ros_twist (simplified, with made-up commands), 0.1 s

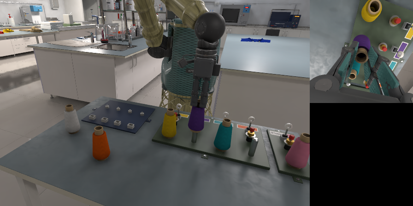R 748 10 188, 0 0 -100, -98 21 0, 24. Camera 1363 -63 455, -90 -12 -43, -14 99 3

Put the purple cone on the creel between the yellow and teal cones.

twist: {linear: {x: 0.001, y: -0.002, z: -0.107}, angular: {x: 0.00, y: 0.00, z: 0.00}}
gripper: {position: 0.016}
